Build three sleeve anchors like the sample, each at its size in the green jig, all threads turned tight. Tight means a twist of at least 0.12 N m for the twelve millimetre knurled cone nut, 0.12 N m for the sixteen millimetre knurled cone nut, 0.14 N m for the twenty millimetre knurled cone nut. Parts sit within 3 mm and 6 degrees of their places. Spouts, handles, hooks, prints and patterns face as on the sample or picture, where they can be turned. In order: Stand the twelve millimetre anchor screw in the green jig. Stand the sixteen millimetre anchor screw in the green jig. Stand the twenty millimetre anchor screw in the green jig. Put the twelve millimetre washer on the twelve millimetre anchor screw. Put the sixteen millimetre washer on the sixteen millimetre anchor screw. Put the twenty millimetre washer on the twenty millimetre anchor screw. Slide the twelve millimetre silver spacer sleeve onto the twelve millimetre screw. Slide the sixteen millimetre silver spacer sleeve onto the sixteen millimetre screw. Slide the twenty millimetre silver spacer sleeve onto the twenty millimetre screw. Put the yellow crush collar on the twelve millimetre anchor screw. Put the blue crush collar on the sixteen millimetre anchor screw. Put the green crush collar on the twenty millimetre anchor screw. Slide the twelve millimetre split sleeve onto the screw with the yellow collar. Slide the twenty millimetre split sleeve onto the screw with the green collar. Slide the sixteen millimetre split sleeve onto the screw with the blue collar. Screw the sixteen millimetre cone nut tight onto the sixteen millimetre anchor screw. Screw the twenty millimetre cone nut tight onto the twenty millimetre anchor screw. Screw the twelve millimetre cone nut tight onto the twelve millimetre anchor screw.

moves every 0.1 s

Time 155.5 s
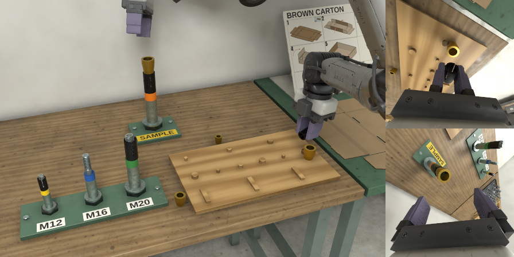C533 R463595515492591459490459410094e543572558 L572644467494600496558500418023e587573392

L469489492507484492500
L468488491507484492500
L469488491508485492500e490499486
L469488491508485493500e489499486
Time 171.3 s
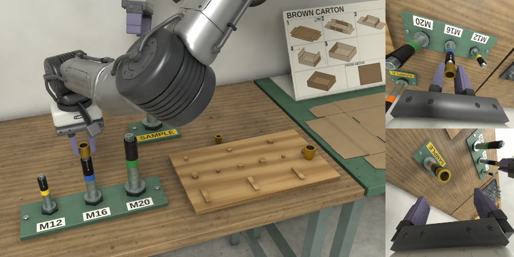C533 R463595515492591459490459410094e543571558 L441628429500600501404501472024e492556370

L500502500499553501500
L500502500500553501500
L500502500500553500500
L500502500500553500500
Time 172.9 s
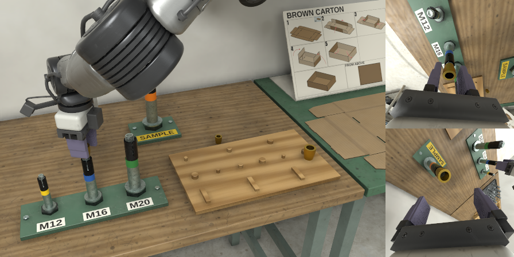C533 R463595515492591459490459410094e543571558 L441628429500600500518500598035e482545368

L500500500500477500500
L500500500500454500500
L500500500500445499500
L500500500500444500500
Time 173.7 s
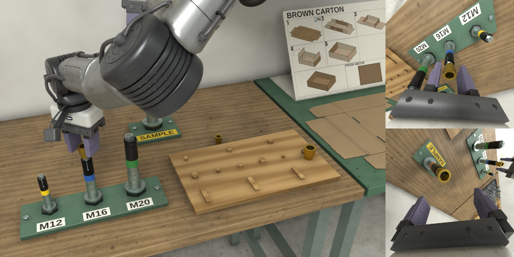C533 R463595515492591459490459410094e543571558 L441628429500600500407500538035e488552369

L500500500500445500500
L500500500500445500500
L500500500500445500500e509510503
L500501500500444500500
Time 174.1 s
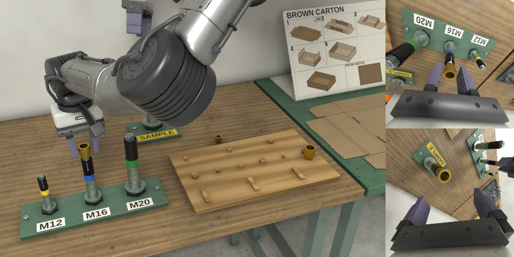C533 R463595515492591459490459410094e543571558 L441628429500600500415500448035e493557370

L500500500500445500500
L501500500500445500500
L500500500500444500500
L500501500500445500500
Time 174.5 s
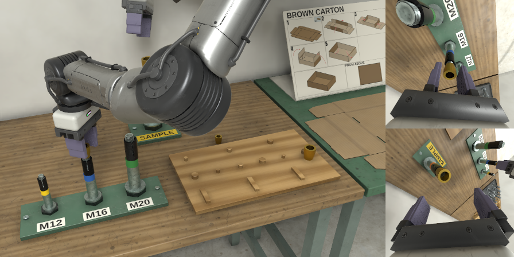C533 R463595515492591459490459410094e543572558 L441628429500600500481500402035e498563373

L500500500500445500500
L500500500500445500500
L500500500500445500500
L500501500500444500500
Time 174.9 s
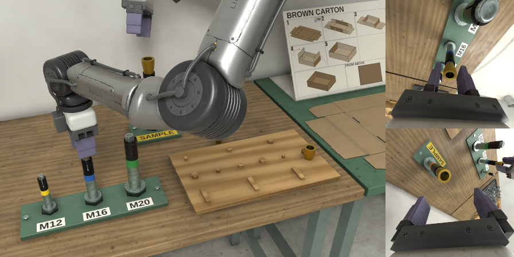C533 R463595515492591459490459410094e543572558 L441628429500600500559500419035e505570378

L500500500500445500500
L500500501499445500500
L500500501499445500500e514515522
L500500500500445500500
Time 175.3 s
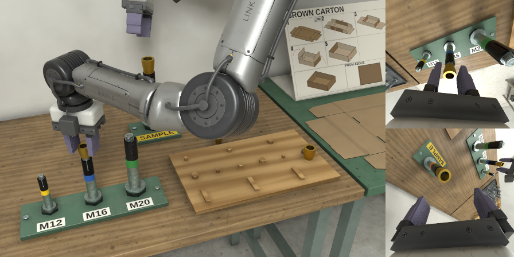C533 R463595515492591459490459410094e543572558 L441628429500600500599500489035e511577387

L500500499500445500500
L500501500500448500500
L500501501500467500500
hold
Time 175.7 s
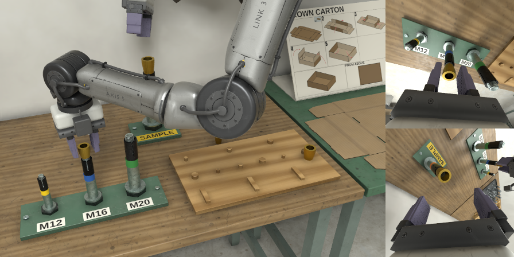C533 R463595515492591459490459410094e543572558 L441628429501600501588499547035e517582398

L499499499499499501500
L500499500499501501481
L500500501
hold
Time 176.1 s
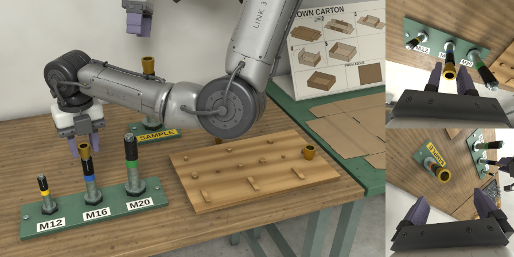C533 R463595515492591459490459410094e543572558 L441628429500600500588500547034e517583398

hold
hold
hold
L500500500500503500500
L500500500500521500500e493494485
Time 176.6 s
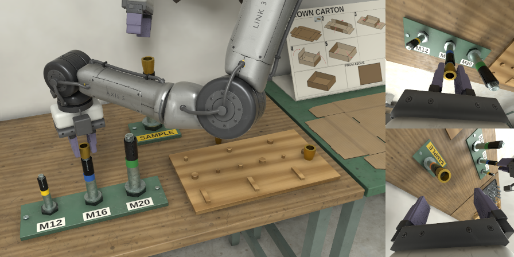C533 R463595515492591459490459410094e543572558 L441628429500600500589500546024e517582398

L500500500500541500500
L500500499500551499500
L500500500500553500500
L500500500500552500500
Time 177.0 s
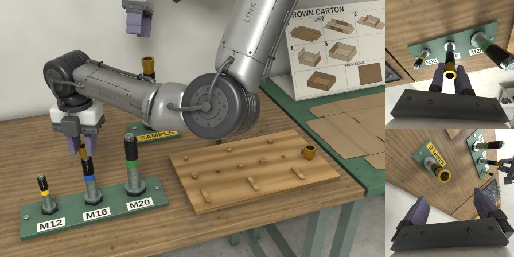C533 R463595515492591459490459410094e543572558 L441628429500600500599500488024e512577387

L500500500500552500500e483483477
L500500500500552500500
L500500500500552500500
L500500500500553500500
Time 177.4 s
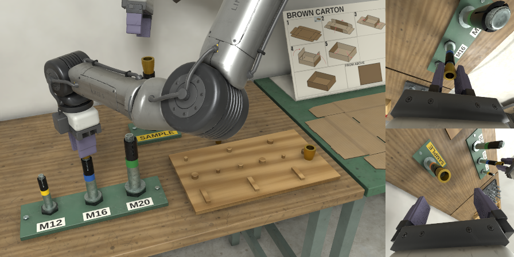C533 R463595515492591459490459410094e543572558 L441628429500600500554500416024e505570379

L500500500500553499500
L500500500500552500500
L500500500500552500500
L500500500500552500500
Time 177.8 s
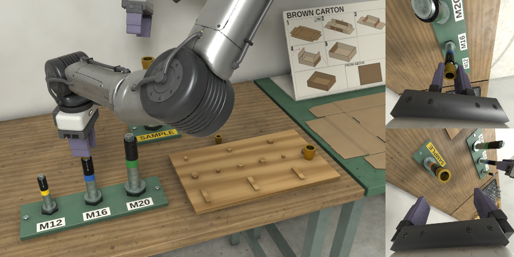C533 R463595515492591459490459410094e543572558 L441629429500600500479500402024e499564373

L500500500500552500500
L500500500500552500500
L500500500500552500500
L500500500500553500500
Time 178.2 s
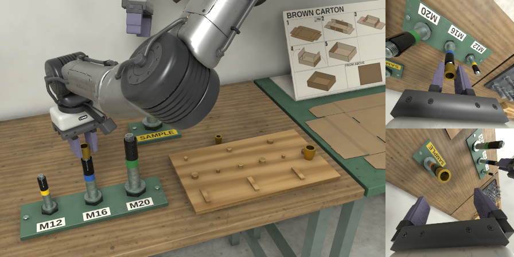C533 R463595515492591459490459410094e543572558 L441629429500600500416500445024e493558370

L500500500500553500500
L500500501500552500500
L500500501500552500500
L500500500500552501500
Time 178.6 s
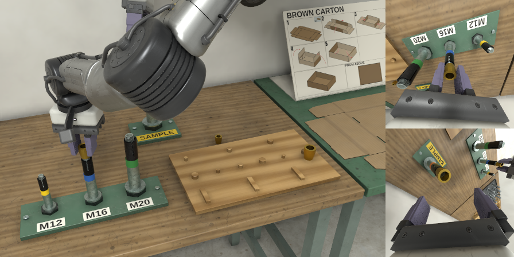C533 R463595515492591459490459410094e543572558 L441629429501600500402501520024e489553369

L500500500500552501500
L499500500500552500500
L499500501500553500500
L500500500500553500500
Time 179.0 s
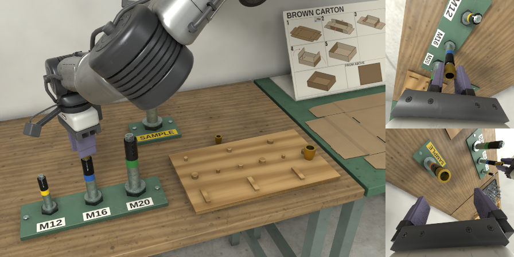C533 R463595515492591459490459410094e543572558 L441629429501600500445501583024e485549369

L500500500500552501500
L500500500500552500500
L500499500500549500510
L500499500500531500500
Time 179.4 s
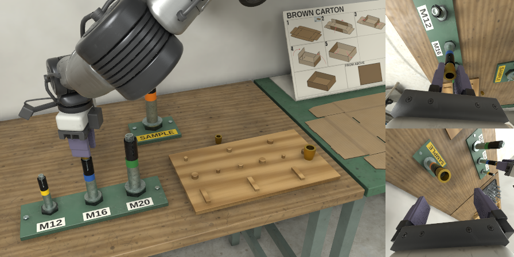C533 R463595515492591459490459410094e543572558 L441629429500600500518500598024e482545369

L500500500500511500500
hold
hold
hold
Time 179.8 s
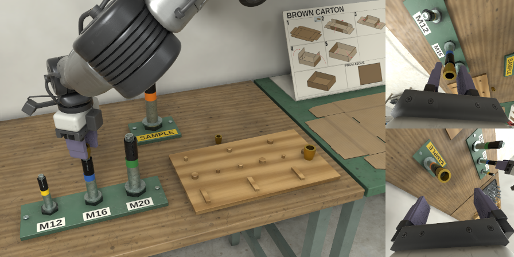C533 R463595515492591459490459410094e543572558 L441629429500600500528500596034e482545369

L500500500500478500500
L500500500500457500500
L500500500500448500500
L500500500500448500500
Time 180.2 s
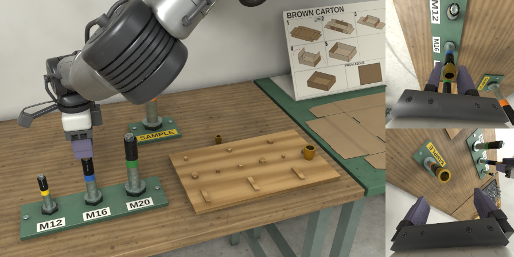C533 R463595515492591459490459410094e543572558 L441629429500600500468500595034e484547369

L500500500500448500500
L500500500500447500500
L500500500500447500500
L500500500500448500500
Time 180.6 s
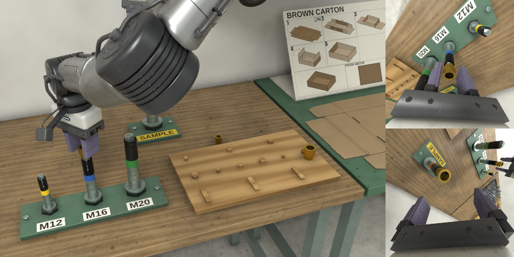C533 R463595515492591459490459410094e543572558 L441629429500600500410500544034e487551369

L500500501500448500500
L500500500500448500500
L500500500500448500500
L501500500500448500500
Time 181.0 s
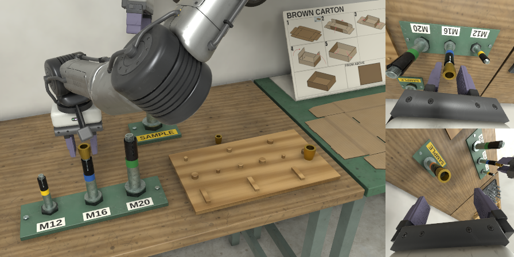C533 R463595515492591459490459410094e543572558 L441629429500600500405500468034e491556370

L500500500500447500500
L500501500500447500500
L500501500500448500500
L500500500500448500500e510511506
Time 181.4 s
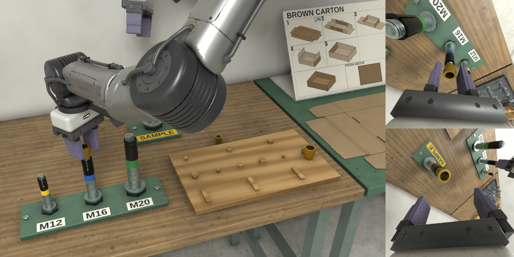C533 R463595515492591459490459410094e543572558 L441629429500600500447500415034e496561372

L500500500500448500500
L500500500500448500500
L501500500500448500500
L500500500500448500500
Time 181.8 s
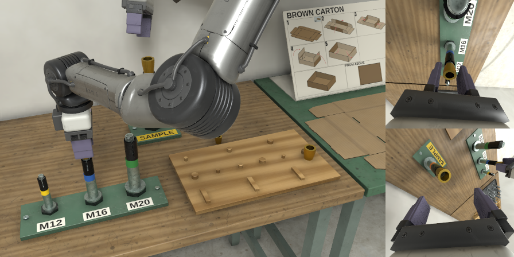C533 R463595515492591459490459410094e543571558 L441629429500600500531500405034e502567376

L500500501500448500500
L500500501500448500500
L500501500499448500500
L500500500499448500500
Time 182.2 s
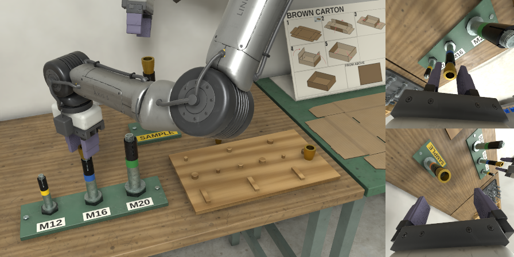C533 R463595515492591459490459410094e543571558 L441629429500600500584500446034e508574383

L500500500500448500500e514514520
L500500500500448500500
L500500500500448500500
L500500501500451500500
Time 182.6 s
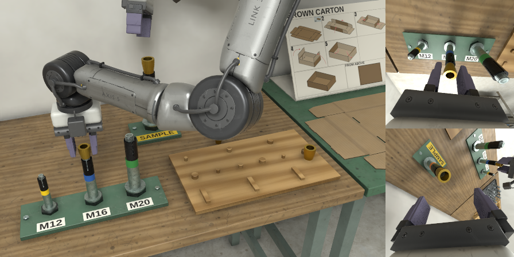C533 R463595515492591459490459410094e543571558 L441629429500600501595499530034e515580393

L500500500500469500500
hold
L500500499499499501500
L500500500499500501482
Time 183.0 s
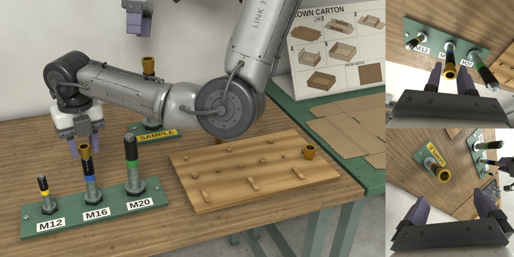C533 R463595515492591459490459410094e543571558 L441629429500600500588500548034e517582398

hold
hold
hold
hold
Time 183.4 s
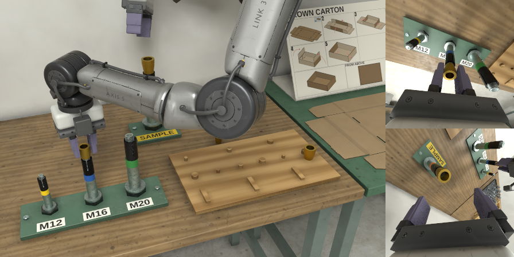C533 R463595515492591459490459410094e543571558 L441629429500600500588500547025e517582398

hold
L500500500500504500500
L500500500500522500500e492494485
L500500500500541500500
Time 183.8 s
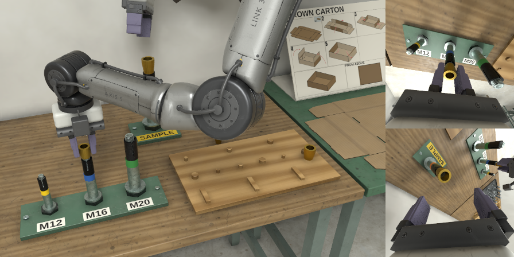C533 R463595515492591459490459410094e543571558 L441629429500600499596501527025e516581395

L500500500500551499500
L500500500500553499500
L500500500500552500500
L500500500500552500500e483483477
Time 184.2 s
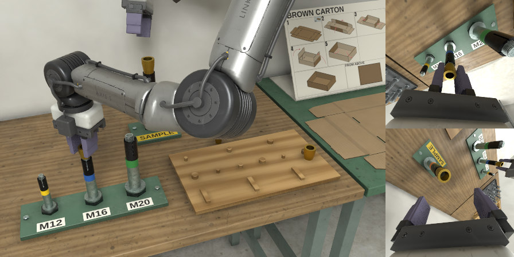C533 R463595515492591459490459410094e543572558 L441629429500600500587500451025e510575384

L500500500500552500500
L500500500500552499500
L500500500500552500500
L500500500500552500500
